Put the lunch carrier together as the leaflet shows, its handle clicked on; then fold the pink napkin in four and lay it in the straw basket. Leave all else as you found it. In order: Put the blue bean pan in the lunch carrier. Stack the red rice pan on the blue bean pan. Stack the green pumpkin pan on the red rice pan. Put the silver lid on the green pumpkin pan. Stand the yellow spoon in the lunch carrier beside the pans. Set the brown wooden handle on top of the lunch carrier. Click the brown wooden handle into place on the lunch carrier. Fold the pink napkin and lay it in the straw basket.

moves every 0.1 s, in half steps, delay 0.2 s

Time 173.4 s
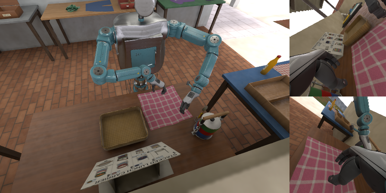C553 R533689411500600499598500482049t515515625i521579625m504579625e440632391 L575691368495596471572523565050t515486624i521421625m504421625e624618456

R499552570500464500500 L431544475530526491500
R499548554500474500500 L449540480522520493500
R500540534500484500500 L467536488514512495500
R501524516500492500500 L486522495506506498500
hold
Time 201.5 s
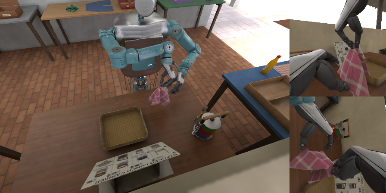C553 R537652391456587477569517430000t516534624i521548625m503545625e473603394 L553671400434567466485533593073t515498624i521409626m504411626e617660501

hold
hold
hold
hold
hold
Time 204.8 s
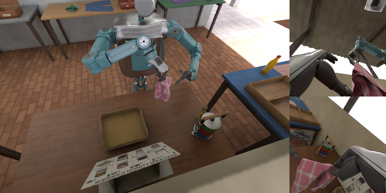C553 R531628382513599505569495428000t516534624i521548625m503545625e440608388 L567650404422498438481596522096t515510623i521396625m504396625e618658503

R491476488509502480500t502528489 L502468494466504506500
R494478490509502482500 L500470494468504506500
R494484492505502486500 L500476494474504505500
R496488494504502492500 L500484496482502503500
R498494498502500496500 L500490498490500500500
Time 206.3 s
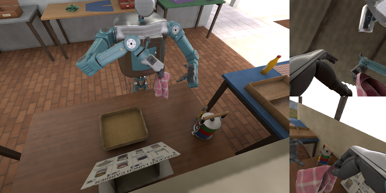C553 R529620379534593514565487425000t516534624i521548625m503545625e431612389 L567639403420469448474595483096t515510623i521396625m504396625e611666489

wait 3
L496502504498498502500t500493501i500504501m500502500
L490504506494492502500t500487501i500510501m500508500
L484504509492488502500t500485501i500513500m500512500
L483504511490486502500t500488500i500510499m500512500
L481506513488484503500t500489500i500510500m500512500
L477508515488482503500t500493500i500505500m500511500
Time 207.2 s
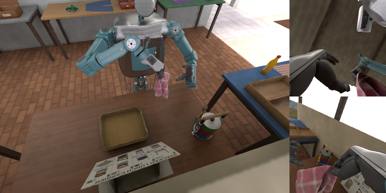C553 R529620379534593514565487425000t516534624i521548625m503545625e431612389 L565639404424466445474594478075t515496625i521408626m504405625e609668490

L477506515488482503500i500505500m500505500
L479506513488484503500i500504500m500504500
L479506513488484501500t500494500i500504500m500501500
L479506513488484503500t500499500i500502500m500502500
L479506513488484503500t500494500i500505500m500503500
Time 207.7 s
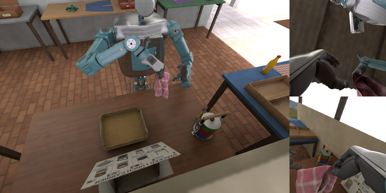C553 R529620379534593514565487425000t516534624i521548625m503545625e431612389 L559641407434458438477590464056t515488624i521417625m504417625e603673493

L481506511488484503500t500503500i501500500m500501500
L484504509492488500500t500503500
L490502506494492500500i500498500
L494502504
hold
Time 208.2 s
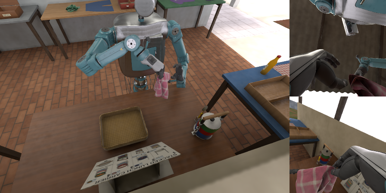C553 R529620379534593514565487425000t516534624i521548625m503545625e431612389 L555642410443451434481586452053t515487625i521419625m504419626e596678495

hold
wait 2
L498498492504504506500
L495494486508508510500
L491492484511510513500
L491492484513510515500
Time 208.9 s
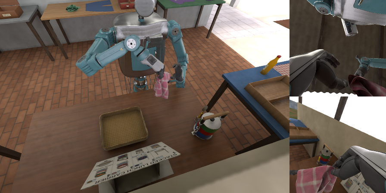C553 R529620379534593514565487425000t516534624i521548625m503545625e431612389 L554642410444450434480586453054t515488625i521419625m504419626e595678495

L491492482513512515500
L491492482513512513500
L491492482511510513500
L491492484511508511500
L489492487506506508500
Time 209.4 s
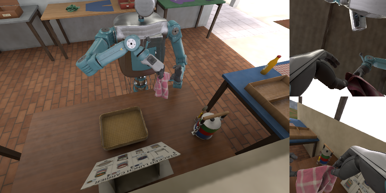C553 R529620379534593514565487425000t516534624i521548625m503545625e431612389 L552640405444450434464587465054t515488625i521419625m504419626e592680493

L489490487504502504500
L491488486
L491488488500500500500
L489488489
L489488487
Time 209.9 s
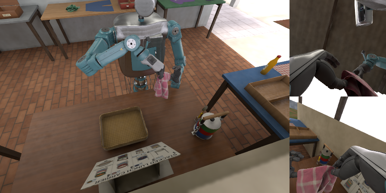C553 R529620379534593514565487425000t516534624i521548625m503545625e431612389 L550637402444450434458586471054t515488625i521419625m504419626e589681491

L489488489
L491490488
L494492494
hold
L500500500
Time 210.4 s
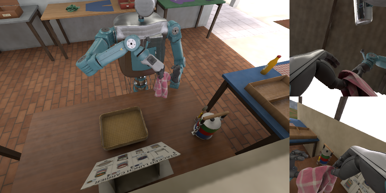C553 R529620379534593514565487425000t516534624i521548625m503545625e431612389 L547634398444450434457586471054t515488625i521419625m504419626e587681487

hold
hold
hold
hold
hold
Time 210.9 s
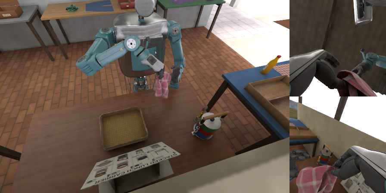C553 R529620379534593514565487425000t516534624i521548625m503545625e431612389 L547634398444450434458586471054t515488625i521419625m504419626e587681487

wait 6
L498500500t500496500i500504500m500504500
L498500502t500495500i500505500m500505500
L498498502t500495500i500505500m500505500
L498498502t500495500i500505500m500505500
L496500502t500496500i500505500m500505500
L496500502t500496500i500505500m500505500
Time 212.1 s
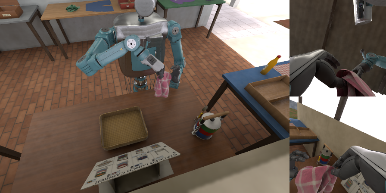C553 R529620379534593514565487425000t516534624i521548625m503545625e431612389 L546633398444450434457586471044t515483625i521424625m504424626e587681487

L496498502t500496500i500505500m500505500
L496498500t500495500i500505500m500505500
L496500500t500495500i500505500m500505500
Lt500495500i500505500m500505500
Lt500495500i500505500m500505500
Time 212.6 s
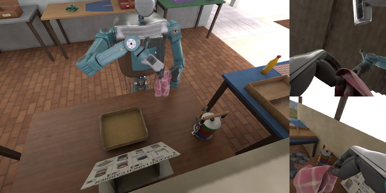C553 R529620379534593514565487425000t516534624i521548625m503545625e431612389 L545633399444450434457586471030t515477625i521432625m504432626e587681487

Lt500495500i500506500m500506500
Lt500495500i500506500m500506500
Lt500495500i500506500m500506500
Lt500495500i500506500m500506500
Lt500494500i500506500m500506500
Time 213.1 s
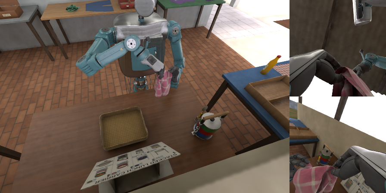C553 R529620379534593514565487425000t516534624i521548625m503545625e431612389 L545633399444450434457586471014t515469625i521441626m504441626e586681487

Lt500494500i500506500m500506500
Lt500494499i500507499m500506499
Lt500493499i500507498m500506499
Lm500505499
Lt500492498i500506498m500502499
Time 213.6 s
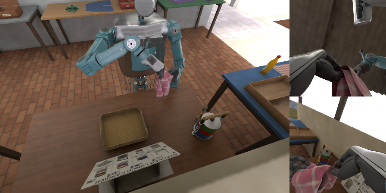C553 R529620379534593514565487425000t516534624i521548625m503545625e431612389 L545633399444450434457586471000t515464625i521448626m504449626e586681487

Lt501482493i498513495m500506496
Lt503472489i497519492m500509495
Lt503470487i498520491m501510495
hold
hold
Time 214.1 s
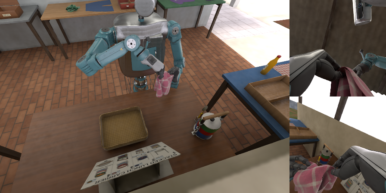C553 R529620379534593514565487425000t516534624i521548625m503545625e431612389 L545633399444450434458586471000t515464625i521450625m503452625e586681487

Li498520491
hold
hold
hold
hold
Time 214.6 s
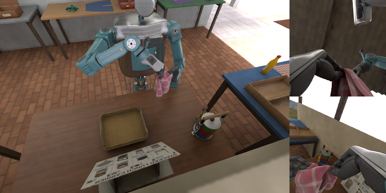C553 R529620379534593514565487425000t516534624i521548625m503545625e431612389 L545633399444450434458586471000t515464625i521450625m506452625e586681487

hold
hold
hold
hold
hold
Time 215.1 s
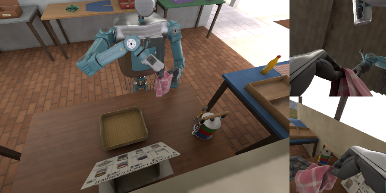C553 R529620379534593514565487425000t516534624i521548625m503545625e431612389 L545633399444450434458586471000t515463625i521450625m506452625e586681487

hold
hold
hold
hold
hold
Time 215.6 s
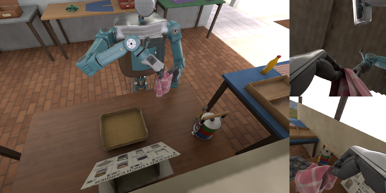C553 R529620379534593514565487425000t516534624i521548625m503545625e431612389 L545633399444450434458586471000t515463625i521450625m506452625e586681487

hold
Lt503472488i498518492m499506496
Lt501488495i500503498m499494500
Lt500510499i500482501m498481501
Lt500521499i500474501m499470501
Lt500524500i499472499m499476500
Lt500515500i500484498
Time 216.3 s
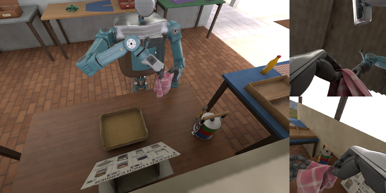C553 R529620379534593514565487425000t516534624i521548625m503545625e431612389 L545633399444450434458586471010t515466624i521443627m504440626e586681487

Lt500505500i500494499
Lm500499500
hold
Li500501500
hold
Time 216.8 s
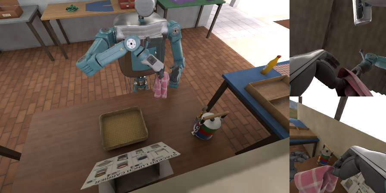C553 R529620379534593514565487425000t516534624i521548625m503545625e431612389 L545633399444450434457586471049t515485624i521421625m504421625e586681487

hold
hold
L498500502498498498500
L498500502496496496500
L498500502494494492500
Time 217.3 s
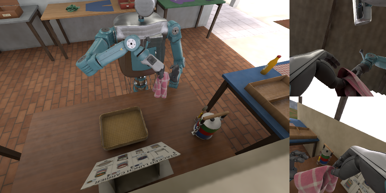C553 R529620379534593514565487425000t516534624i521548625m503545625e431612389 L545633399444450434458586471049t515485624i521422625m504421625e586681487

L498500502491492488500
L496500504487490485500
L494500504485488485500
L494500504487488485500
L494500504487488483500
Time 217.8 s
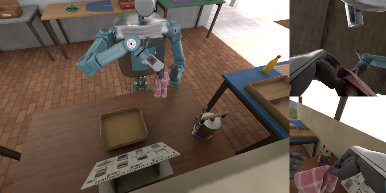C553 R529620379534593514565487425000t516534624i521548625m503545625e431612389 L544633400444450434469587461049t515485624i521422625m504421625e588681486

L496500504485488483500
L496502502487488485500
L496502502489490487500
L496500502489492489500
L498500502492494492500
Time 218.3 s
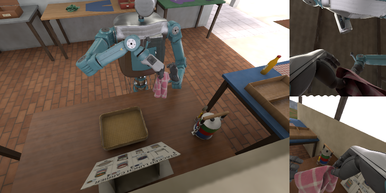C553 R529620379534593514565487425000t516534624i521548625m503545625e431612389 L543633401444450434486584448049t515485624i521422625m504421625e589680484

L498500500496496496500
hold
hold
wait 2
L498500502496498494500t500495500i500504500m500504500
L498500502494494490500i500505500m500505500
